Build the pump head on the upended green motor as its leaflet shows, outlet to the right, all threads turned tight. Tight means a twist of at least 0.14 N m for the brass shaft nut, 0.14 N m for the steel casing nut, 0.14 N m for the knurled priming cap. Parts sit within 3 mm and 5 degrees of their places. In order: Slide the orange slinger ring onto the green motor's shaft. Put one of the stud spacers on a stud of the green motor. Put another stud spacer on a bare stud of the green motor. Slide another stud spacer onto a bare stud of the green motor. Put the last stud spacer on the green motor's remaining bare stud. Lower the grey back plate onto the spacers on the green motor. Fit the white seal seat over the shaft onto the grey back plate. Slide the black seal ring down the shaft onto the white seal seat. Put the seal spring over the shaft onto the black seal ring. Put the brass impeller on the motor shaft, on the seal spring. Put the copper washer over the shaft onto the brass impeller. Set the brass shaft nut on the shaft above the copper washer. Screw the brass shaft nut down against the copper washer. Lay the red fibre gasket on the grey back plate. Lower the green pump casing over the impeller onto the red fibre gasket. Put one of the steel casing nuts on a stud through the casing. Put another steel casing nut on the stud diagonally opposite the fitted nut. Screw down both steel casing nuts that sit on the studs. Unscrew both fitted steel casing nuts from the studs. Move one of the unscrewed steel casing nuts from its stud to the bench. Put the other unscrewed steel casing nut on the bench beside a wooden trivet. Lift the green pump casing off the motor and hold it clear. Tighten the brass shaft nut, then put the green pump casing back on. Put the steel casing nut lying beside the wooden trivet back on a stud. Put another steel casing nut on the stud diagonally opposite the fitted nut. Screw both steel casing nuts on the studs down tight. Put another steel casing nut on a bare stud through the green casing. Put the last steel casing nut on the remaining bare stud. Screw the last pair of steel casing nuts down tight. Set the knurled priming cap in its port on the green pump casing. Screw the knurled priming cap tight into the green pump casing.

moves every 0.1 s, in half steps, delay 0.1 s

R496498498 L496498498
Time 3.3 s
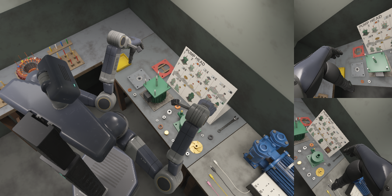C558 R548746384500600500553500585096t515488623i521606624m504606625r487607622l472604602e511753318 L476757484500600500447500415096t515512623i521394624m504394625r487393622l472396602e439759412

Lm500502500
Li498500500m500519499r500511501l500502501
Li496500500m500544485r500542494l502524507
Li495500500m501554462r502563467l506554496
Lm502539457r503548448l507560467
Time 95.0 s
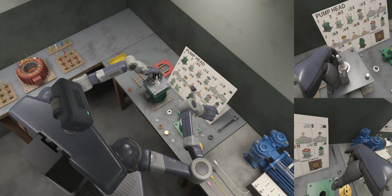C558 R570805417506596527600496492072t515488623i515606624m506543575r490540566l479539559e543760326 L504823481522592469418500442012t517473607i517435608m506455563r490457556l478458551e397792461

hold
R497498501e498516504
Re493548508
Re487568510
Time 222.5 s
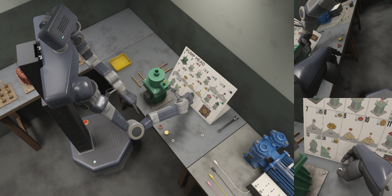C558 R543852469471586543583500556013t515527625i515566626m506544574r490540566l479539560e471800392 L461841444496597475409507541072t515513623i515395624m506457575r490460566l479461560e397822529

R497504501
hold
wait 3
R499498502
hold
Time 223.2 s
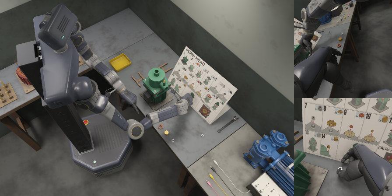C558 R543853469471586542582500557013t515527625i515566626m506544574r490540566l479539560e471800393 L461841444496597475409507541072t515513623i515395624m506457575r490460566l479461560e397822529

hold
hold
R496512500
R493526497500502500500t500505500i500495500
R494526498t500506500
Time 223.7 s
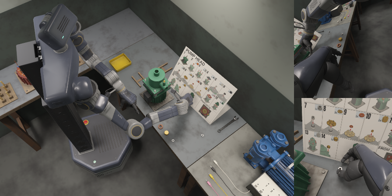C558 R543854469471586542582500557013t515527625i515566626m506544574r490540566l479539560e471801394 L461841444496597475409507541072t515513623i515395624m506457575r490460566l479461560e397822529

R496520498t500506500i501494500
R497510501t500505500i501494500
Rt500505500i501494500
Rt500502499i500498499
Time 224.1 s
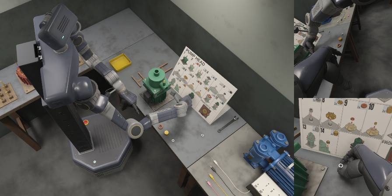C558 R543859469471586543583500556003t515533625i516560626m506543574r490540566l479539560e470802395 L461841444496597475409507541072t515513623i515395624m506457575r490460566l479461560e397822529

Rt500508497i501492497m500500499r500500499l500500499
Rt501514495i502487495m500500497r500500497l501500497
Rt500510497i501491497
R497496501t500507498i501493498m500500497r500500497l501501497 L497496501t500496501i500509501
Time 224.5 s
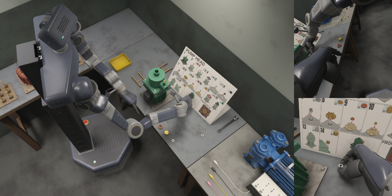C558 R543859469471586543583500556001t515535624i516558625m506544573r490540565l479539558e470802395 L461841444496597475409507541072t515513623i515395624m506457575r490460566l479461560e397822529

R497480501m500500497r500500497e505492489 L498484499498498499500t500488502i500516500
R497462501t501507498m500500497r500500497l500500498e506488481 L499472497498496499500t500489501i500515496
R498456499m500500497r500500497l500500498 L506472491497492501500t500489499i500514486
R498462499 L511478483497488503500t500490493i501512484
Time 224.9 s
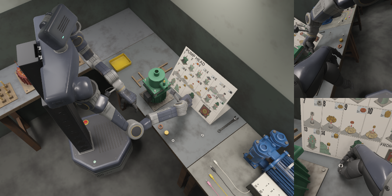C558 R543855469472586543583500556001t515535624i516559626m506544569r490540561l479540555e470801393 L461838444497597474408508540053t515502625i515411623m506457575r490460566l479461560e399822528

R498478499m500500497r500501498l500501498 L515486478494484504500t500489487i501510489
R497492501 L518490477493480506500t500489484i501510496
Rm500500497l500501498 L522492479493480506500t501488488
Rm500501498r500501499 L528490479492480503500t501488495i500505500
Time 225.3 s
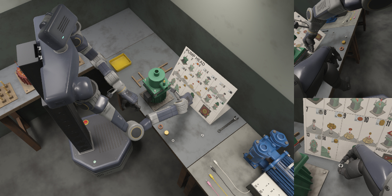C558 R543851469472586543583500556002t515535624i516559626m506544566r490541558l479541553e470800391 L464835439497595470404506528031t516487612i516426608m506457575r490460566l479461560e408820527

L539490483492480503500t501490499i500504500
L548490487492480503500t500498500
Rr499501499 L555492492492482503500t500500499i500502500
L558492495493486501500t500499500
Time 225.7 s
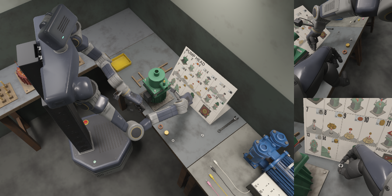C558 R543851469471586543583500556002t515535624i516559626m506545564r490542557l478541551e470800391 L473833435499594465401504513016t517475607i517432608m506457575r490460566l479461560e417817523

L561492499496486500500t501497500e539478494
L560494501495486502500t500499499i500503499m500500499e538478496
L559500503495486502500t501497498i501505498m500500497r500500497l500500497e531482493
L559506503494488500500t500499500i500501500m500499500r500499500l501500500e525484491
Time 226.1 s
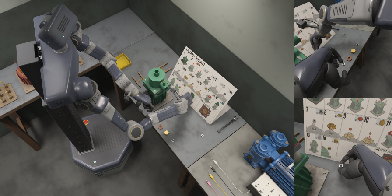C558 R543851469471586543583500556002t515535624i516559626m506545564r490542557l478541551e470800391 L487831434501592461400502502014t517474606i517433608m506457574r490460566l479461560e426813521

L556518501494488500500t500499501i500498501r500500501l500500501
L547532502496490500500m500500502
L536544502497492501500i500499500
L525552502497494501500
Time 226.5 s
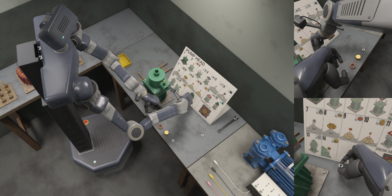C558 R543851469471586543583500556002t515535624i516559626m506545564r490542557l478541551e470800391 L499836434503590457400501494013t517473607i518433608m506456574r490460566l479461560e430810519

L513558501498496499500
L504560502
L499558502
L497552503
